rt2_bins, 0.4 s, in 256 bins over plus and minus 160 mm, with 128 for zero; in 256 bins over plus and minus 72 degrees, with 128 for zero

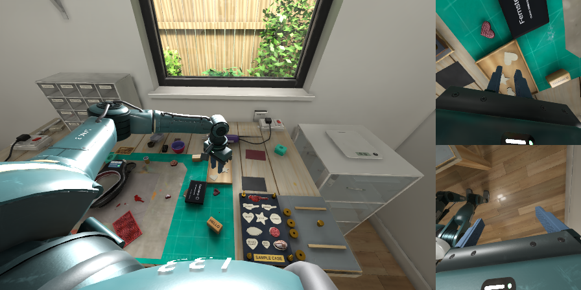R 267 -460 213, -2 0 -100, 31 -95 -1, 110. L 495 248 51, -2 2 -100, 28 96 1, 27. Base. Head 28 40. Camera 105 39 548, 68 36 -64, 46 -89 0

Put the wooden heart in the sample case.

0 128 128 128 128 128 128 0 125 126 105 128 128 129 192 128 128 128 128 128
